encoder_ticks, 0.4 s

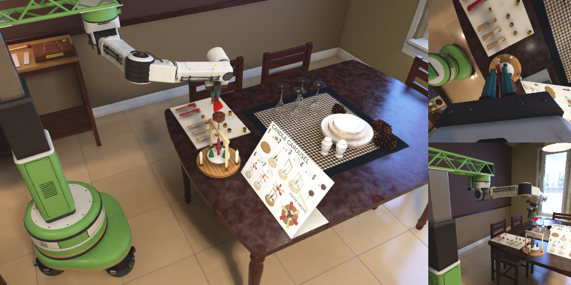R joints 92 97 -104 93 -67 71 -76, 700 -290 355, 9 27 -96, 94 -33 0, 11. Torso joints 551. Base. Camera 30 -1498 1264, 37 67 -65, 88 -48 0
3094,3151,869,3106,1285,2860,1186,11,551,0,0,2048

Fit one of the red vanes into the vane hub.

3082,3130,875,2912,1297,2985,860,0,551,0,0,2048
